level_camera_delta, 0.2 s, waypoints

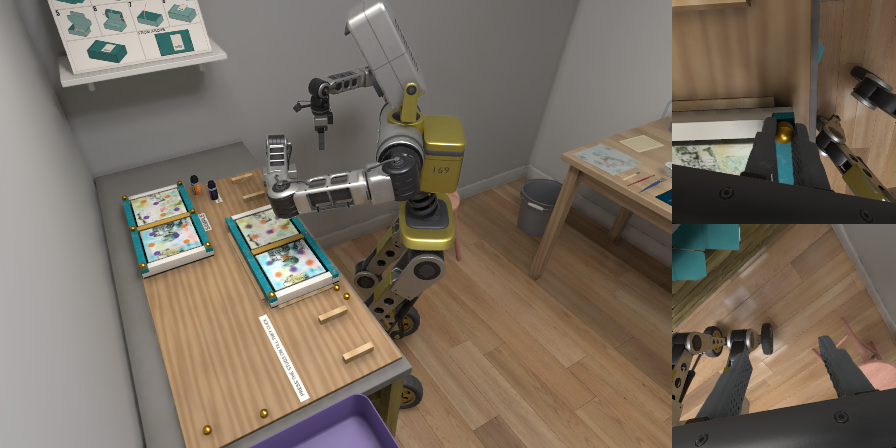R -62 811 1476, 0 100 0, -6 0 100, 66. L -191 882 1209, -1 100 -1, 98 1 21, 17. Base. Camera 944, -1 63 77, 100 1 0

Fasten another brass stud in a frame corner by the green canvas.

R500500500 L500500500500500500515 B500500500
